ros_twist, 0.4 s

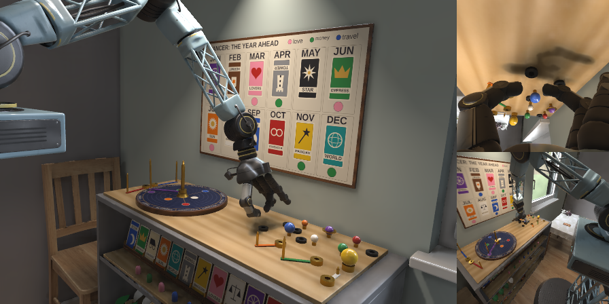R 706 -281 944, 3 -34 -94, 100 0 3, 35, tips 0 -30 158, 30 124 157, 0 28 160, -30 116 165. Camera -181 -782 1301, 80 58 -16, 59 -80 5

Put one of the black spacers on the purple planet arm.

twist: {linear: {x: -0.003, y: -0.008, z: -0.094}, angular: {x: 0.00, y: 0.00, z: 0.00}}
gripper: {position: 0.034}
thumb: {thumb_x: 0.000, thumb_y: 0.000, thumb_z: 0.000}
index: {index_x: 0.000, index_y: 0.000, index_z: 0.000}
middle: {middle_x: 0.000, middle_y: 0.000, middle_z: 0.000}
ring: {ring_x: 0.000, ring_y: 0.007, ring_z: -0.004}
